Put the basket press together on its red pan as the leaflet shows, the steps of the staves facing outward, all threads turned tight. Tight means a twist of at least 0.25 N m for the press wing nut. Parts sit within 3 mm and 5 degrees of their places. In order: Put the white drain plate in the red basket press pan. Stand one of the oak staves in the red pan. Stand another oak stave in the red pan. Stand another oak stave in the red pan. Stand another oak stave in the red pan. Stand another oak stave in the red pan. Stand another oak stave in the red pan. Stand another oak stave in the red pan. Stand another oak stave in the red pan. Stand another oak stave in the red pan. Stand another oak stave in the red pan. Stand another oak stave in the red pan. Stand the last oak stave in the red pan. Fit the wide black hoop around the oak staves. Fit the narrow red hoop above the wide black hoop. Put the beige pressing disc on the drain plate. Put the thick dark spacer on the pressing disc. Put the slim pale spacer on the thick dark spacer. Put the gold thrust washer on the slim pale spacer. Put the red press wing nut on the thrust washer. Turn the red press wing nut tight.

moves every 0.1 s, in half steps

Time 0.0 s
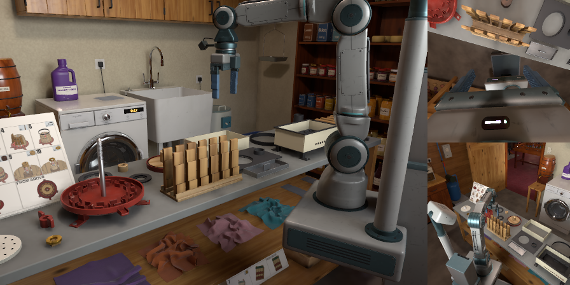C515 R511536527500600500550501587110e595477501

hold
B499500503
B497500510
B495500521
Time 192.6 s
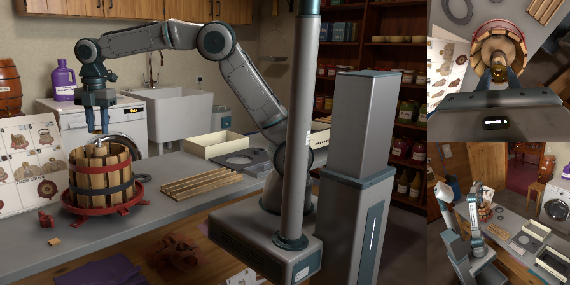C515 R416561498500600499597500474035e504494488

R499524498
R500524500
R500526500
R500526500
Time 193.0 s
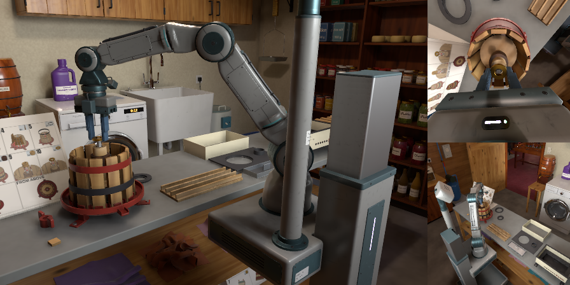C515 R416567498500600499597500474035e503494488

R501524497
R501518497
R501510497
R500504500
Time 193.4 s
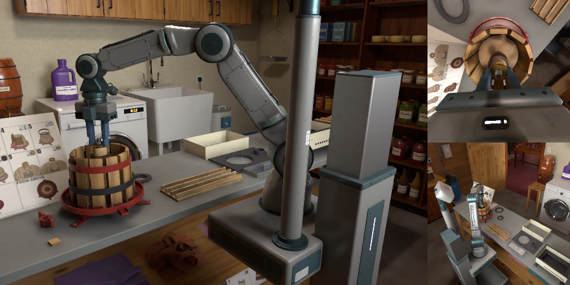C515 R416571498500600499597500474035e502495488

hold
hold
R499500498500500500530
hold
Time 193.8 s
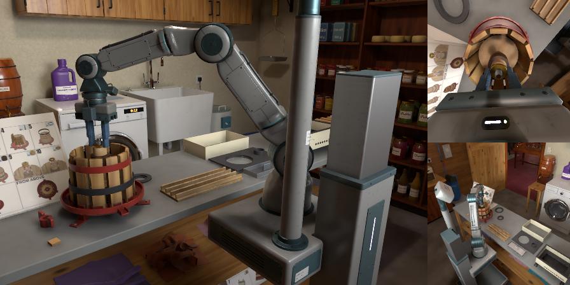C515 R416571498500600499597500474036e502495488

hold
hold
R501496502
R501488502
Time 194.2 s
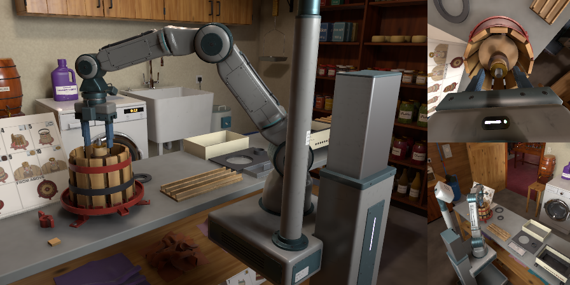C515 R416571498500600499597500474065e502495488

R500474500
R494454490
R484442477503496501500
R467460459511472498500
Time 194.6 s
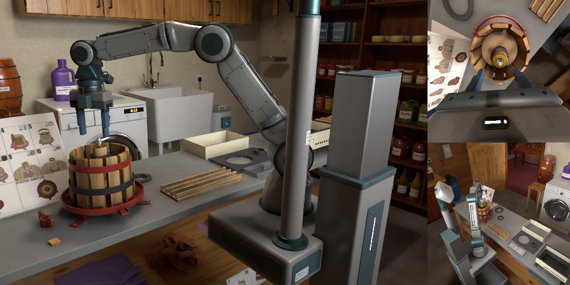C515 R414562495500600500597500475065e502495487

R450486443520446498500
R435508429522436498500
R429518419524436502500
R429536423524438505500
